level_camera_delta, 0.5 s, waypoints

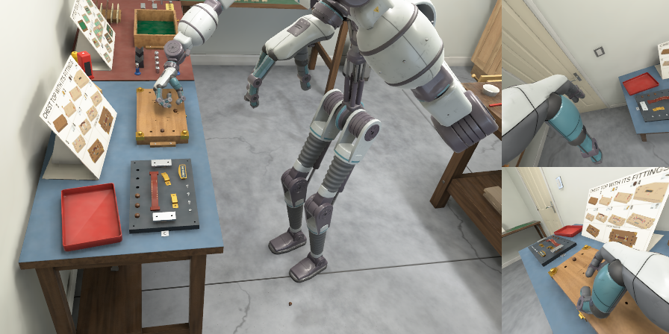R -217 1037 1599, 46 71 -54, -75 -1 -66, 12, tips 24 35 134, 26 82 136, 9 54 92. L 112 490 859, 0 100 0, 86 0 51, 119, tips 21 14 152, 30 -130 154, 6 -130 154. Base. Camera 1906, 6 64 77, 99 -10 0

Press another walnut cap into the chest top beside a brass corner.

R502518500499499498499t500500500i500500500m500500500 L500499500 B500500500
